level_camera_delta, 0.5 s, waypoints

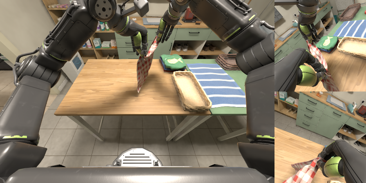R 112 200 531, -23 97 1, 14 2 99, 0, tips 15 53 120, 21 59 126, 4 55 125, -12 51 122, -27 52 109. L 23 201 382, 22 98 1, -54 13 -83, 0, tips 15 -44 123, 22 -52 126, 8 -51 127, -13 -47 121, -28 -49 109. Base. Head 0 50. Camera 481, 0 77 64, 100 0 0

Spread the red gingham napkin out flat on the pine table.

R523510500499494499500t504519489i499479491m501493496r500500500l500500500 L537509491497491498500t504469483i497520490m497512493r500499500l500500500 B500500500
